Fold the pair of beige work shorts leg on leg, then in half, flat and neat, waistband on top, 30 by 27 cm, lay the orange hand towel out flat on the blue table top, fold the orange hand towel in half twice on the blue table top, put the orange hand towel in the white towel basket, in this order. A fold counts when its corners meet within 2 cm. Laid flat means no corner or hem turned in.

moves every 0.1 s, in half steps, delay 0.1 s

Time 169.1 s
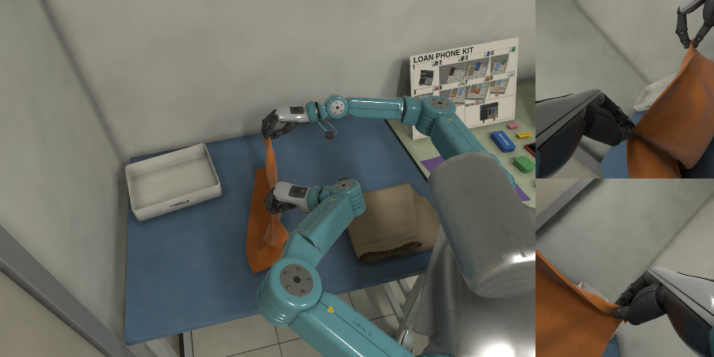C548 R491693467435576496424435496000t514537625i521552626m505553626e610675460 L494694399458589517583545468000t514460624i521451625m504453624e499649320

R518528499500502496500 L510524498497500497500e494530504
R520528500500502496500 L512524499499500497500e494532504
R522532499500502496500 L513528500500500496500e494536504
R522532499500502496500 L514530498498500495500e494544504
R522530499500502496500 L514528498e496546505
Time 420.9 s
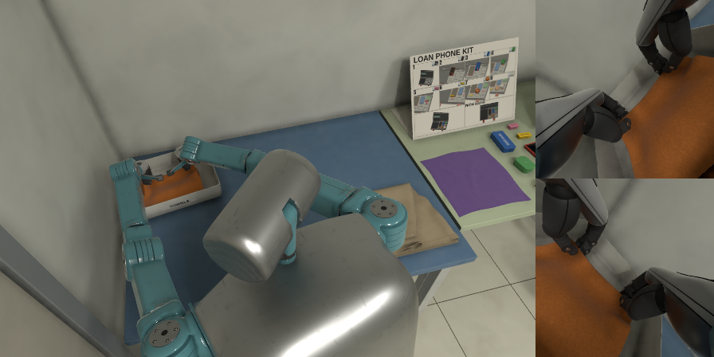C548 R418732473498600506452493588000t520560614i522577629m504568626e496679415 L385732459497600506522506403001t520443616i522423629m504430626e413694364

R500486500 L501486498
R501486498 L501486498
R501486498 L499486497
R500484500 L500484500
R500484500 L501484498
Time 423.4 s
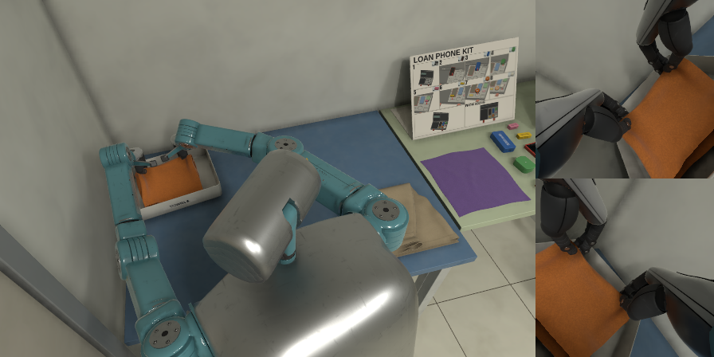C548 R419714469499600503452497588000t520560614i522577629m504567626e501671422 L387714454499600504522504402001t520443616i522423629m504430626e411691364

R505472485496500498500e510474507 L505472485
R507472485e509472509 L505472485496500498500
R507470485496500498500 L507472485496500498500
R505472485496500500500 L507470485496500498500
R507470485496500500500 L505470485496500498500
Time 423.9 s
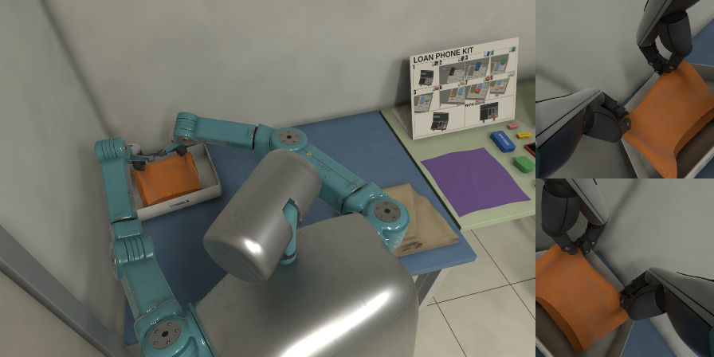C548 R421707465500600501452499588000t520560614i522577629m504567626e503665424 L389707450500600501522501402001t520443616i522423629m504430626e408689363

R508472484496500498500 L505470485495500497500
R508472484495500497500 L505472485
R506472483 L507472485496500498500
R506472483496500498500 L507474485496500498500
R506474483496500498500 L506474487496500498500
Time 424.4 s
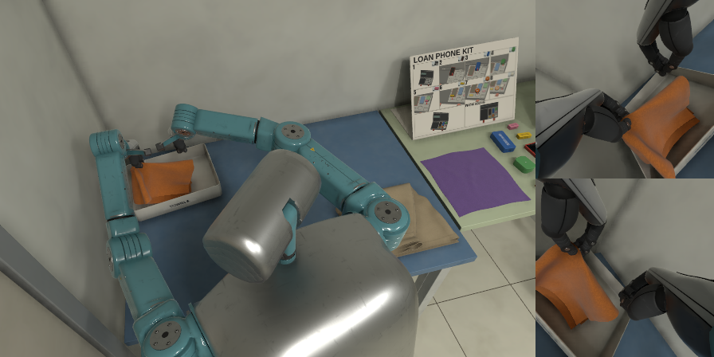C548 R422700460501600497452503588000t520561614i522577629m504566625e505662425 L390699446501600497522497402001t520443616i522423629m504430626e407686363

R505476485496500498500 L504474486496500498500
R504478486496500498500 L503476488496500498500e490484498
R506480487 L505480489e488484497
R506482487498500499500 L504482491496500498500e490486493
R505482489498500499500 L504482491e491486496
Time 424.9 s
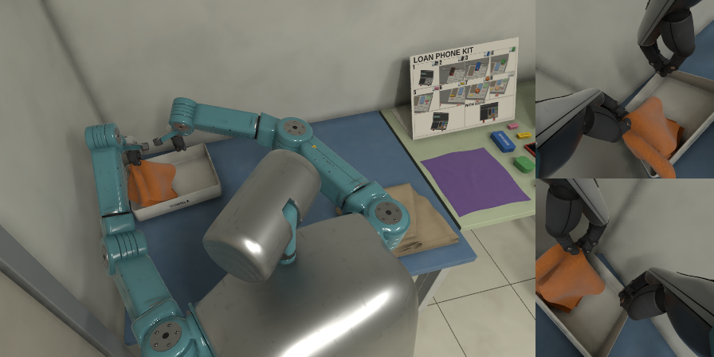C548 R423694457502600495452505588000t520561614i522577629m504566625e506659425 L391694443502600495522495403001t520443616i522423629m504430626e406684363

R503486493496500498500 L502488492e491490496
R500492496 L500492496
hold
hold
hold
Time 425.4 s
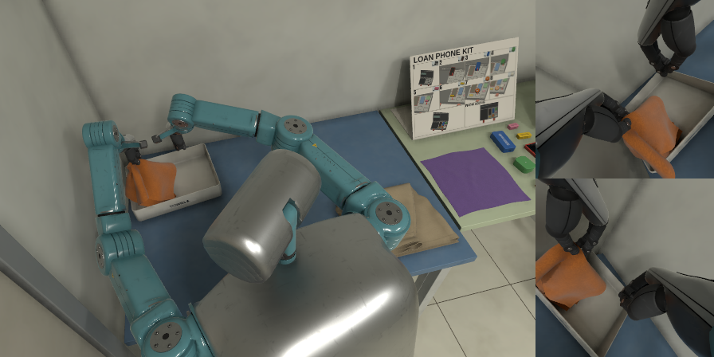C548 R424692455503600493452507588000t520561614i522577629m504566625e506657424 L392692442503600494522493403001t520443616i522423629m504430626e404682362

hold
hold
hold
hold
hold
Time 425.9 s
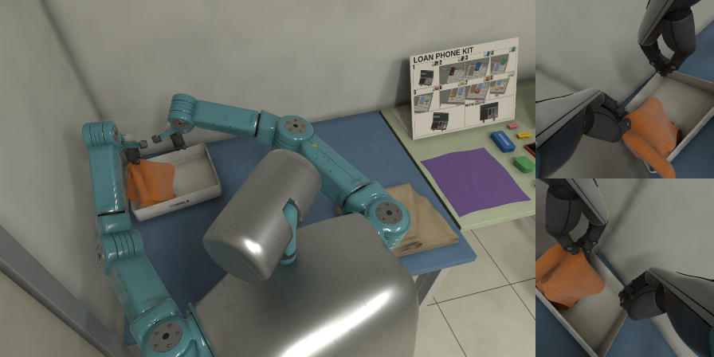C548 R424692455503600493452507588000t520561614i522577629m504566625e506657424 L392692442503600494522493403001t520443616i522423629m504430626e404681362

hold
hold
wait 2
R509498504502500501500t495470511i500489498m500497500 L504494502
R521494507504500502500t495464511i500494497m500502500 L505488504502500501500e495492497
R530492512505500503500t497464507i500504497m500509500 L506484505505500503500e491492496
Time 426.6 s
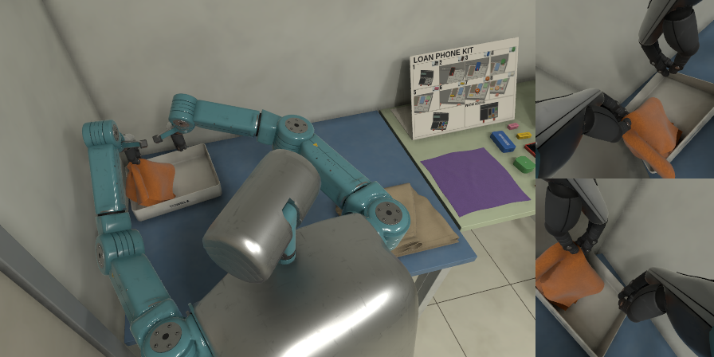C548 R425692456502600494452506588006t517547621i522570629m504565625e506657425 L392691442503600494522494403001t520443616i522423629m504430626e404681362

R532492512505500503500i500507498 L506484505505500503500e492492494
R535492514505500503500t500490500 L508482506505500503500e495492497
R539492516506500501500 L510482507505500503500e495492497
R543492517508500502500 L512480508508500502500e495492497
R545492516507500503500 L513478506508500502500e495492496
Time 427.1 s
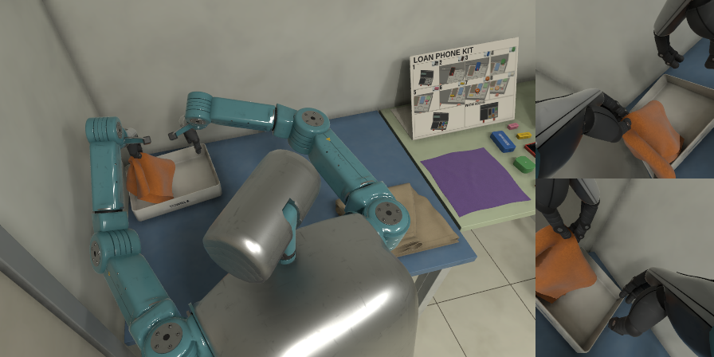C548 R435689460500600501452499588041t515519624i522575626m504575625e519658433 L394686444500600500522500402001t520443616i522423629m504430626e402679361

R547494517507500503500 L514478504508500502500
R549496518507500503500 L515480507507500503500
R551496519508500502500e560498519 L515482507507500503500
R554498521506500501500 L518482504507500503500
R554498521 L518480504505500503500
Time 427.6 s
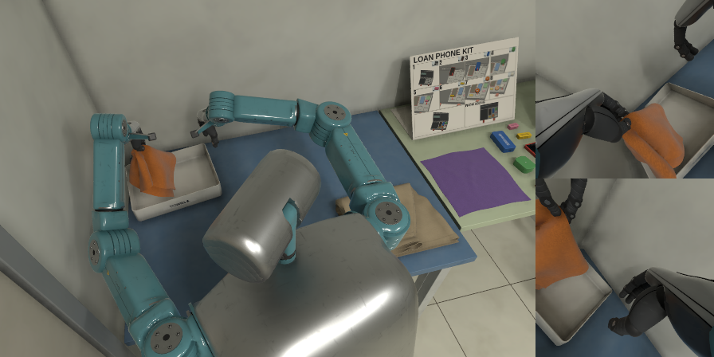C548 R449688465497600508452491587041t515518624i522575626m504575625e534658438 L398681446497600507522507403001t520443616i522423629m504430626e402678362

R554502521 L520482505504500502500e498490499
R554502521 L520482505504500502500e496486498
R554502521 L521482503506500501500e496490498
R553502518500500500500 L522484504e502494501
R553506518 L522486504504500502500
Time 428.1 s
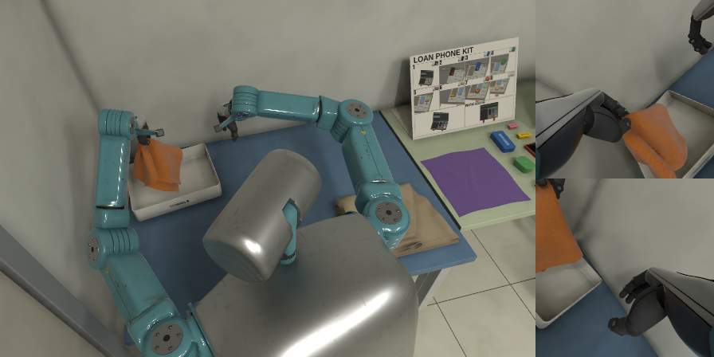C548 R463688470497600508452491587041t515518624i522575626m504575625e548660441 L404676447496599511522512403001t520443616i522423629m504430626e402676362

R553506520 L524486505504500502500
R551506519 L522484504505500503500
R550506516 L522486504
R548508515 L522488504504500502500
R543508516 L523490502504500502500
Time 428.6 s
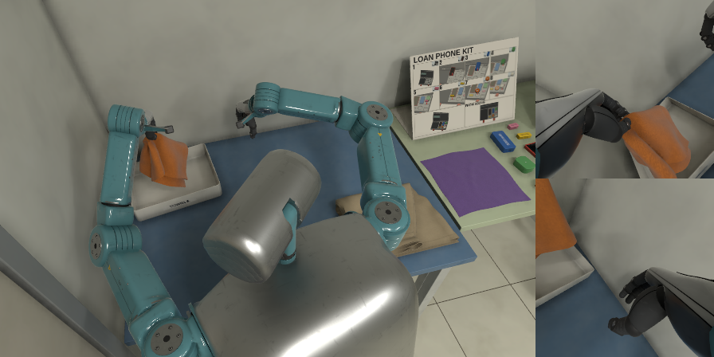C548 R476690475497600508452491587041t515518624i522575626m504575625e560663440 L410673448494599515521515404001t520443616i522423629m504430626e404675363

R542508515 L522492501504500502500e498494499
R539508511 L519494502e495492496
R534510511 L517494501503500499500e495490497
R531508510 L515494500504500500500
R525506507e525498494 L513494501
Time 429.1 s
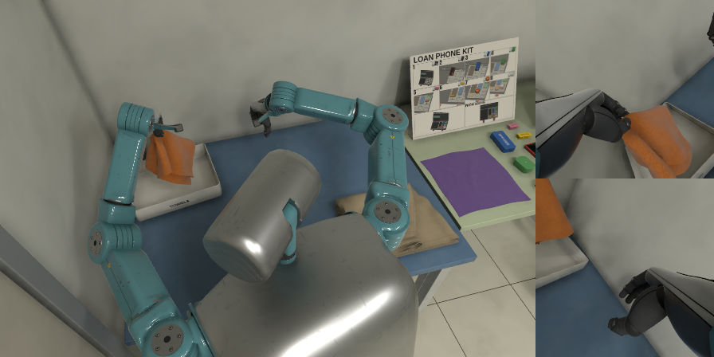C548 R486693478497600508452491587041t515518624i522575626m504575625e569665439 L415671449494598518521519404001t520443616i522423629m504430626e403673363

R515504505 L508498502
hold
R500502500
hold
hold
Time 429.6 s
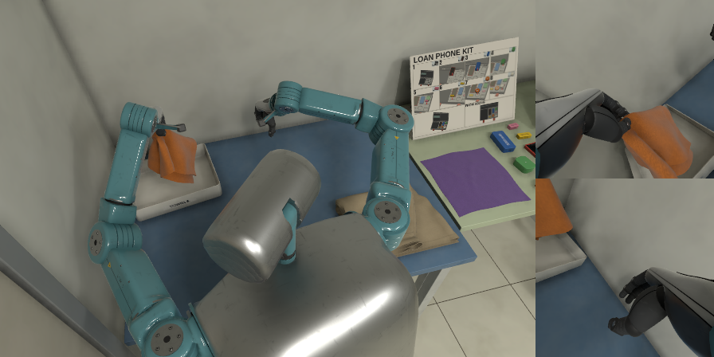C548 R488693478497600508452491587041t515518624i522575626m504575625e571664438 L416671449494598518521519404001t520443616i522423629m504430626e404673363

hold
hold
hold
hold
hold
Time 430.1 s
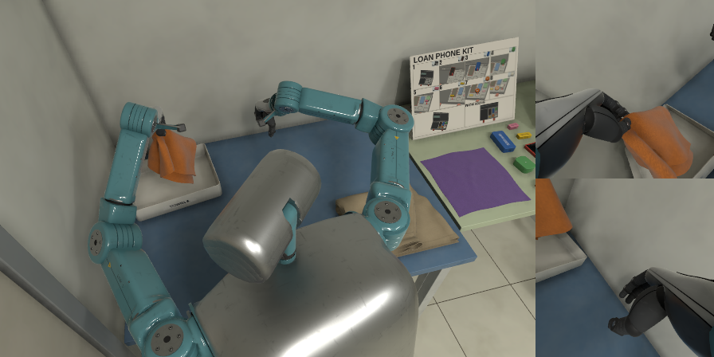C548 R488693478497600508452491587041t515518624i522575626m504575625e571664438 L416671449494598518521519404001t520443616i522423629m504430626e404673363

hold
hold
hold
hold
hold
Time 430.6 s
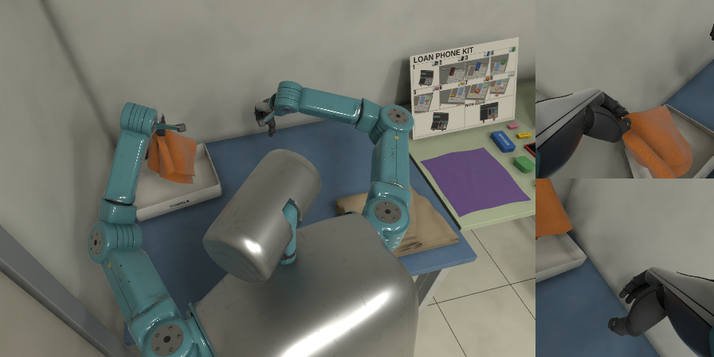C548 R488693478497600508452491587041t515518624i522575626m504575625e571664438 L416671449494598518521519404001t520443616i522423629m504430626e404673363

hold
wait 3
B498500500
B490502500
L501498498 B476505500
B462508500
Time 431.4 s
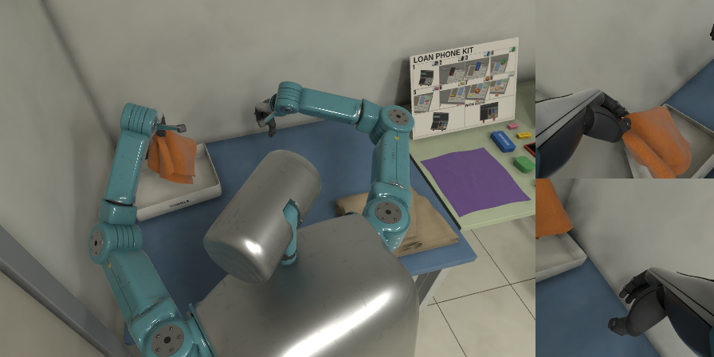C548 R489694476497600508452492587041t515518624i522575626m504575625e573664434 L416672447494598518521519404001t520443616i522423629m504430626e406673359

B451510500
B444511500
B443511500
B446510500
B454509500
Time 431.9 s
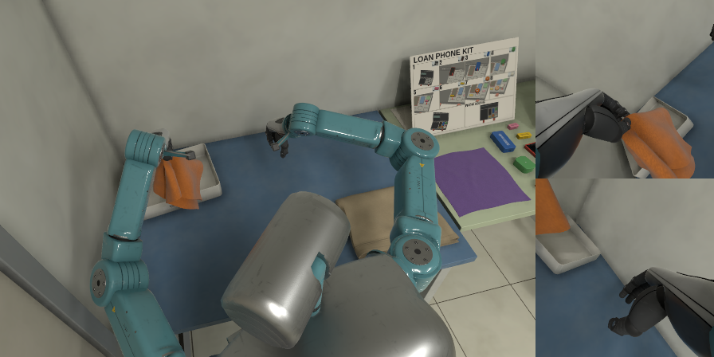C548 R499693448497600508452491587041t515518624i522575626m504575625e583664406 L427671419494598518521519404001t520443616i522423629m504430626e416673331

B465507500
B479504500
hold
hold
hold
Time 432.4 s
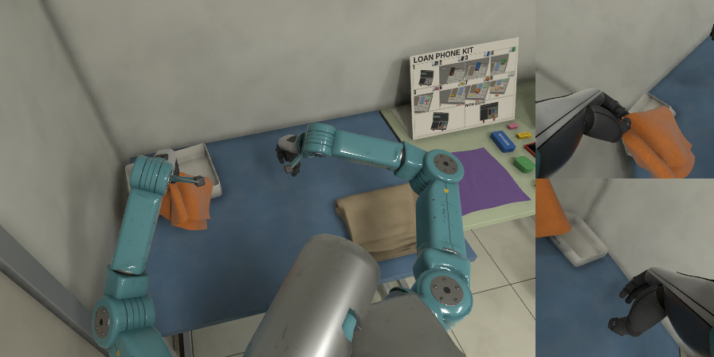C548 R504693435497600509452491587041t515518624i522575626m504575625e587664396 L432671406493598518521519404001t520443616i522423629m504430626e420673321

hold
hold
hold
hold
hold
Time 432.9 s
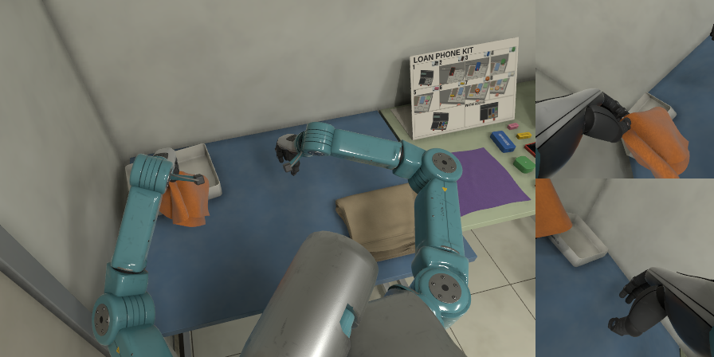C548 R503693436497600508452491587041t515518624i522575626m504575625e587664396 L431671407494598518521519404001t520443616i522423629m504430626e419673321

hold
hold
hold
hold
hold
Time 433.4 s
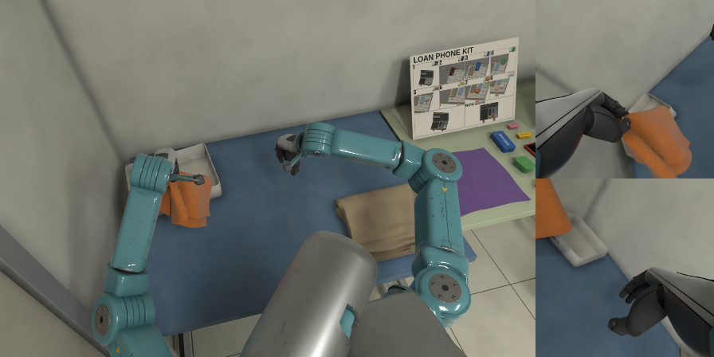C548 R504693436497600508452491587041t515518624i522575626m504575625e587664396 L431671407494598518521519404001t520443616i522423629m504430626e419673321

hold
hold
hold
hold
hold
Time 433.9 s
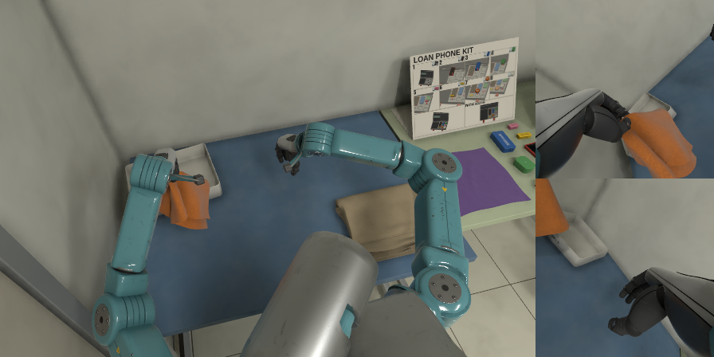C548 R504693436497600508452491587041t515518624i522575626m504575625e587664396 L431671407494598518521519404001t520442616i522423629m504430626e419673321

hold
hold
hold
hold
hold
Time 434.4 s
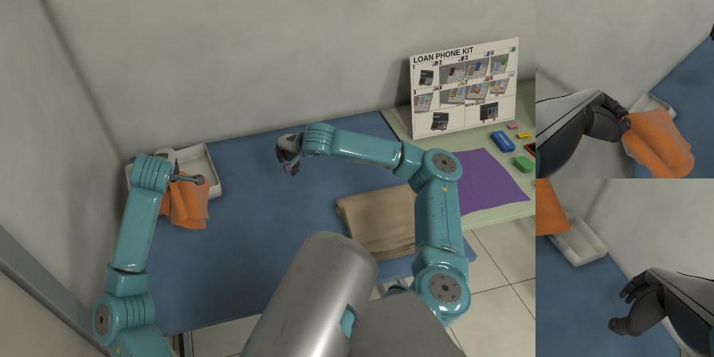C548 R504693436497600508452491587041t515518624i522575626m504575625e587664396 L431671407494598518521519404001t520442616i522423629m504430626e419673321

hold
hold
R511500496 L511500501
R524500491500502500500 L522500501
R534500489500504500500 L530500503
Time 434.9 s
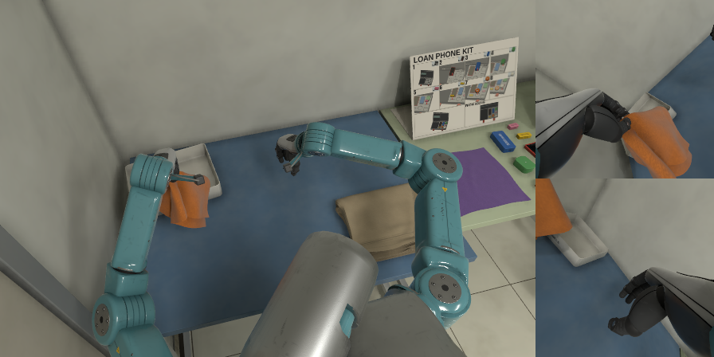C548 R505693436497600508452491587041t515518624i522575626m504575625e589664396 L432671407494598518521519404001t520442616i522423629m504430626e420673322

R536500488500504500500 L532500502498500499500
R540500485500504500500 L537500501e510490507
R545500483499506502500 L540502503e506484505
R548498482499506502500 L543502502e508490506
R550500481498504499500 L547504504498500499500e517494512
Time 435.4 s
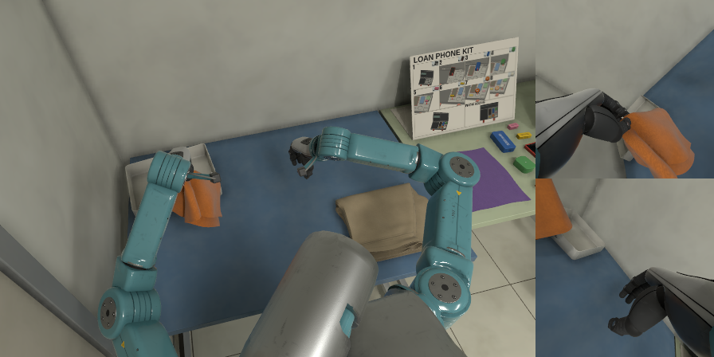C548 R515693432497600509456491590041t515518624i522575626m504575625e599665392 L442671408494598517521518404001t520442616i522423629m504430626e423671324

R553500480498506499500 L549504503
R554500479500506500500 L551504504498500499500
R557500478500506500500 L552506502e521490512
R557500476500506500500 L554508503498500499500e515484507
R560500475498506499500 L554508503
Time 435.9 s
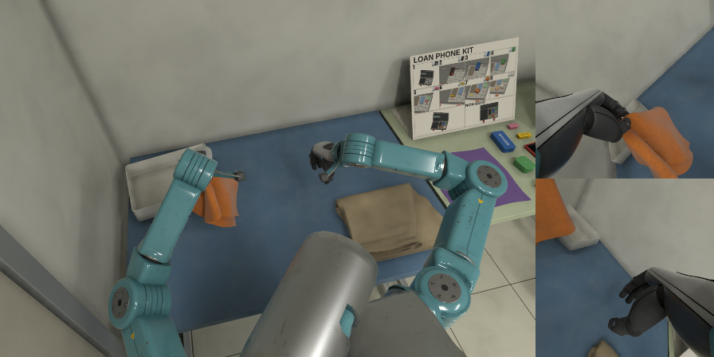C548 R530693426497600509461491592041t515518624i522575626m504575625e612665384 L455673408494599516522517404001t520442616i522423629m504430626e428669327

R560500475498506499500 L554508503498500499500
R560500475498508499500 L556508504e525488512
R558500474500508500500 L556508504498500499500e522478510
R558500474500508500500 L554510503498502499500e520476509
R556502473500506500500 L552514502496500498500e521478507
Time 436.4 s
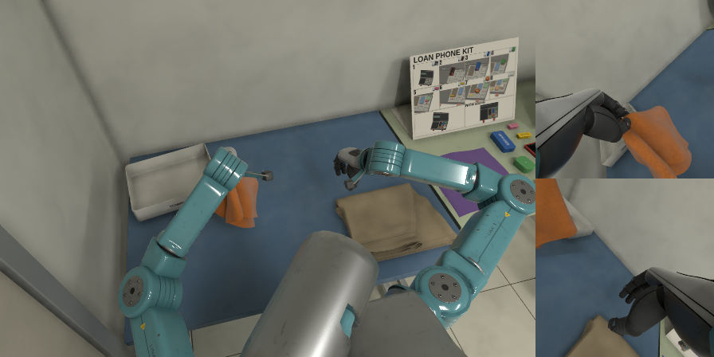C548 R545693419497600509467491594041t515518624i522575626m504575625e625666372 L470675409495599514521515403001t520443616i522423629m504430626e435665330

R556502475500506500500 L550514501e521478507
R555504472498506499500 L550516501498500499500e523480508
R552506473498506499500 L548518500e521480507
R548504476500506500500 L546518501498500499500e522480506
R546504477500506500500 L542518500497500497500e522480506
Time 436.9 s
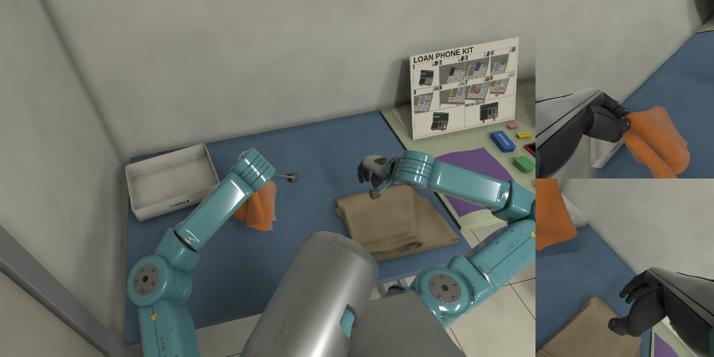C548 R559694412498600509472491596041t515518624i522575626m504575625e635667358 L483680409495599512522513403001t520443616i522423629m504430626e440660332

R543504478498506499500 L539516500e522480506
R540506479498506499500 L535516501498500499500e519480502
R535504481 L533516500e519480502
R532504484500504500500 L529514498e515482500
R526502488 L522512499498500499500e516490503
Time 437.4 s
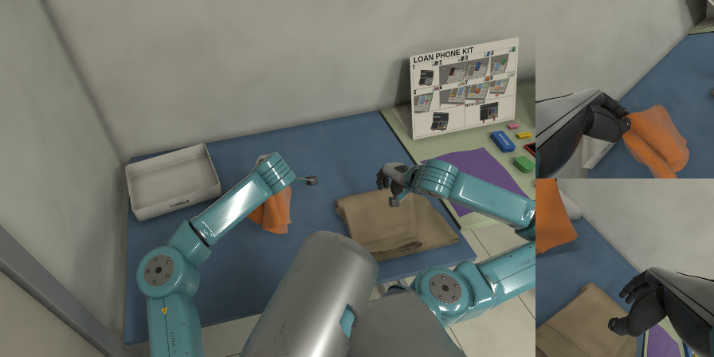C548 R570695407498600509477491597041t515518624i522575626m504575625e640668345 L492684409496599510522511403001t520443616i522423629m504430626e446655333

R514502493 L513506501e507496499
hold
hold
hold
hold
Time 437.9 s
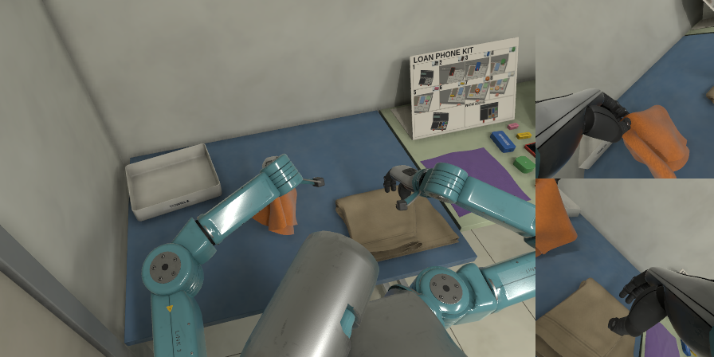C548 R572696405498600508478491597041t515518624i522575626m504575625e641668342 L495685409496599510522510403001t520443616i522423629m504430626e447654333

hold
hold
hold
hold
hold
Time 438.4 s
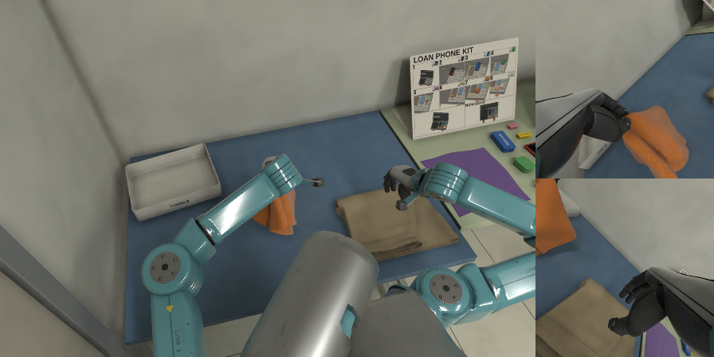C548 R572696405498600508478491597041t515518624i522575626m504575625e641668342 L495685409496599510522510403001t520443616i522423629m504430626e447654333

hold
hold
hold
hold
L498506499
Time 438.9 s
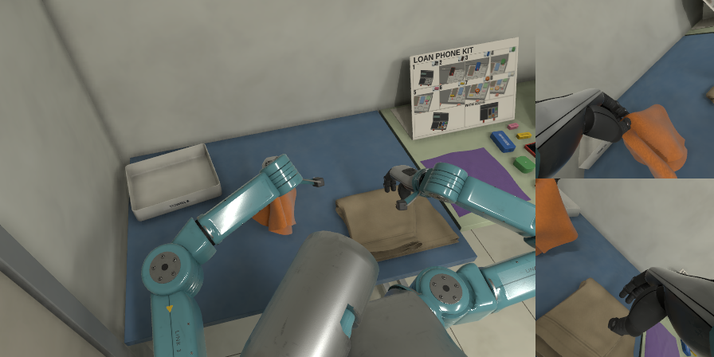C548 R572696405498600508478491597041t515518624i522575626m504575625e641668342 L495685409496599510522510403001t520443616i522423629m504430626e447654333

L496512498e491496496
L492518498e490496498
L492518498e485494493
L490520498e488498497
L490520498498500499500e485496493
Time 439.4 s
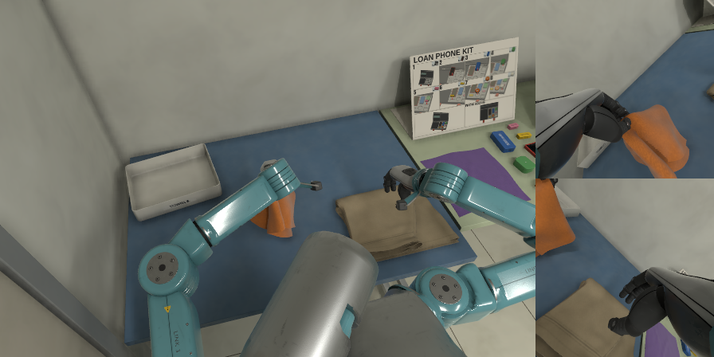C548 R572696406498600508478491597041t515518624i522575626m504575625e641668342 L493689409496599510522510403001t520443616i522423629m504430626e444653332

L486522498e486498496
L483522499498500499500e485498495
L484518497
L481516498
L479514497
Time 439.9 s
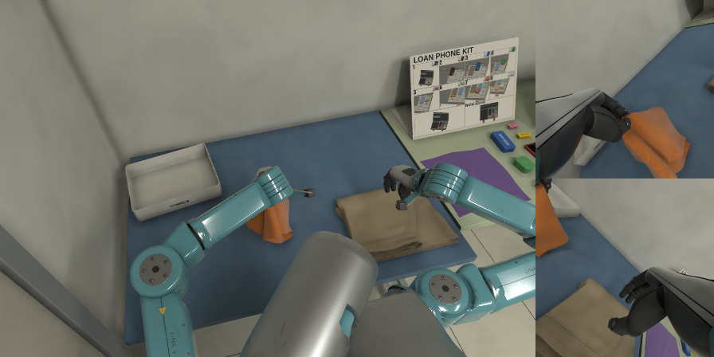C548 R572696405498600508478491597041t515518624i522575626m504575625e641668342 L489694408497600508522509403001t520443616i522423629m504430626e440654331

L478512496498500499500
L473512496
L471512496498500499500
L469510497
L467508496498500499500
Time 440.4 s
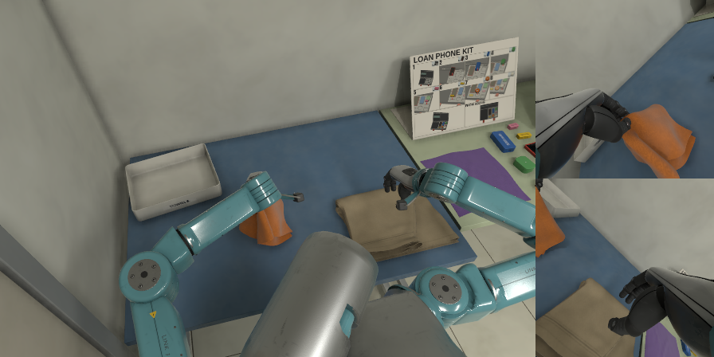C548 R572696405498600508478491597041t515518624i522575626m504575625e641668342 L482698407497600507522508403001t520443616i522423629m504430626e434656329

L464506497
L464506497498500499500
L464508497
L462508496
L462506496498500499500
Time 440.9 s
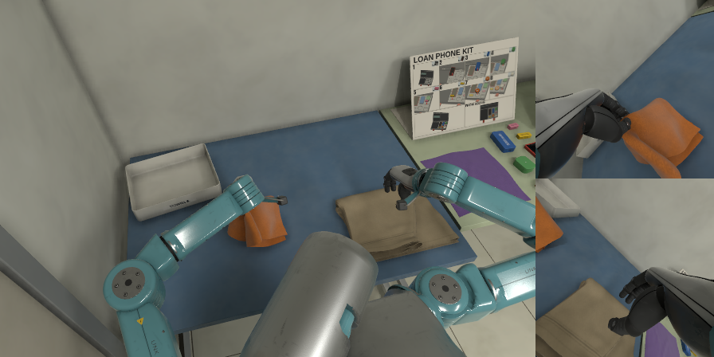C548 R572696405498600508478491597041t515518624i522575626m504575625e641668342 L474700406498600506522507403001t520443616i522423629m504430626e429657327

R500500500500502500500 L464506497
L466508498
L468510498
L468510498498500499500
L469510497
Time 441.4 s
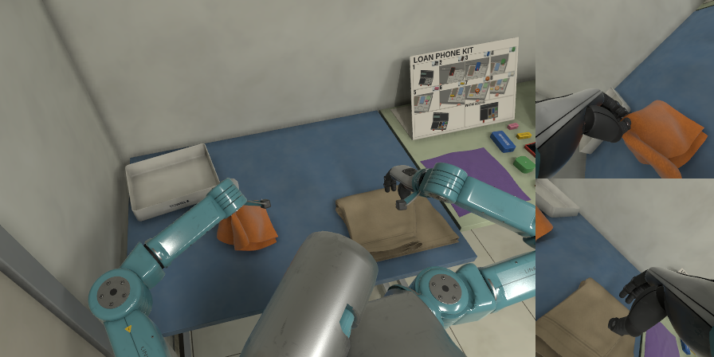C548 R573696406498600508479491597041t515518624i522575626m504575625e640668342 L464702405498600505522506403001t520443616i522423629m504430626e422660323

L470510497
L472510498
L474510499
L474510499497500501500
L476510500
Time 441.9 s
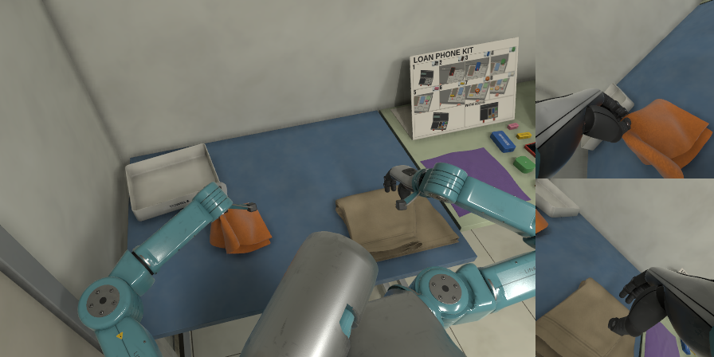C548 R572696406498600508479491597041t515518624i522575626m504575625e640668342 L457705405499600505522505402001t520443616i522423629m504430626e418662320

L478508499
L480508500
L480508500
L483508499
L487506499
